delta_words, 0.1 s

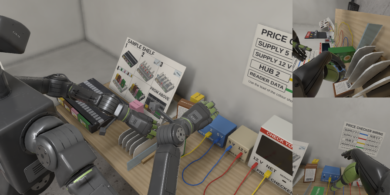R 175 625 718, 19 73 66, 75 -54 38, 96, tips 15 -12 123, 21 106 124, 4 106 125, -13 107 122, -28 104 102. L 26 785 796, 54 70 47, -66 1 75, 4, tips 15 -38 123, 24 -57 125, 6 -57 125, -10 -40 65, -22 -39 59. Base. Camera 887, 0 61 80, 100 0 0

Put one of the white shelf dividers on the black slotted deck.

R right 0t500500500r500500500 L right 0 open 4t499503501i500498500m500499500r500500501l500500500 B500500500
